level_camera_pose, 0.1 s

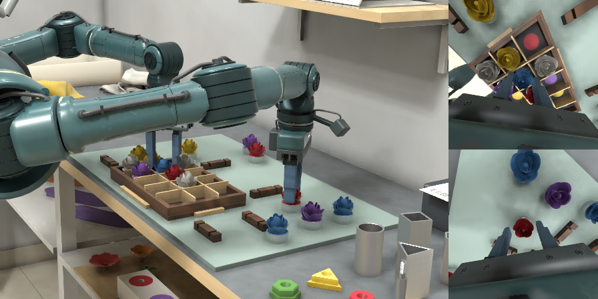R 136 466 1301, 0 100 0, -25 0 -97, 52. L -111 457 1428, 0 100 0, 97 0 -24, 39. Base. Camera 514, 1 29 96, 100 -2 0
R534617575500600500475500403052 L472614607500600500597500476039 B500500500

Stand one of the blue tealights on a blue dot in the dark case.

R534617575500600500475500403036 L472614607500600500597500476052
